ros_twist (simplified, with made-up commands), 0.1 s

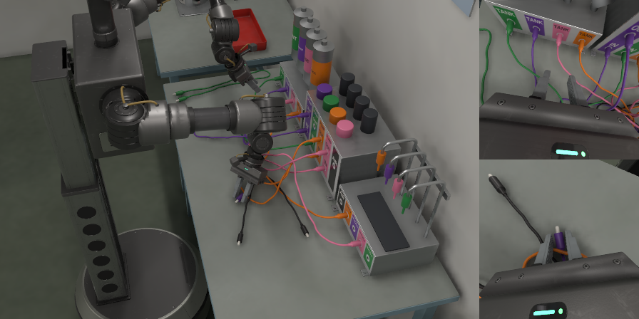R 385 -170 17, -39 -32 -86, -63 77 1, 24. L 536 221 159, 56 0 -83, 0 -100 0, 34. Base. Camera 108 -1380 1420, 16 69 -70, 97 -23 -1

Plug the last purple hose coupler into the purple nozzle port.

right_twist: {linear: {x: 0.011, y: 0.006, z: -0.002}, angular: {x: 0.00, y: 0.00, z: 0.00}}
right_gripper: {position: 0.024}
left_twist: {linear: {x: 0.000, y: 0.000, z: 0.000}, angular: {x: 0.00, y: 0.00, z: 0.00}}
left_gripper: {position: 0.034}
cmd_vel: {linear: {x: 0.000, y: 0.000}, angular: {z: 0.00}}
